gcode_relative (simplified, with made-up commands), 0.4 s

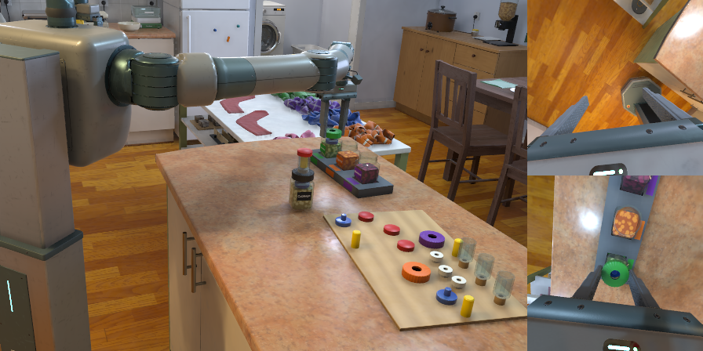R 762 -447 106, -1 0 -100, -78 63 0, 60. L 458 312 305, 0 0 -100, 0 -100 0, 128. Base. Camera -928 -935 668, 85 36 -39, 41 -91 5

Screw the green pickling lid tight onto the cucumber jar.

T1 G91 G1 X0.0 Y0.0 Z0.0 A0.0 B0.0 C0.0 S72.2
